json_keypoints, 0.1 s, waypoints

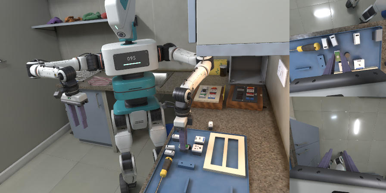R 420 -301 174, 0 0 -100, -61 -79 0, 46. L 558 170 52, 1 0 -100, -86 51 -1, 21. Base. Camera 1340 -58 666, -92 8 -39, 14 98 -11
{"right": {"points": [420.0, -301.6, 294.0, 439.8, -275.2, 174.1, 399.9, -327.3, 174.0]}, "left": {"points": [557.1, 170.4, 171.5, 539.9, 180.5, 51.4, 575.5, 159.3, 51.7]}, "base": [0.0, 0.0, 0.000]}

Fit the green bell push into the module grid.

{"right": {"points": [420.7, -301.6, 294.2, 439.9, -274.9, 174.2, 399.6, -326.7, 174.1]}, "left": {"points": [552.5, 176.4, 231.2, 544.1, 181.0, 111.2, 561.8, 170.7, 111.3]}}
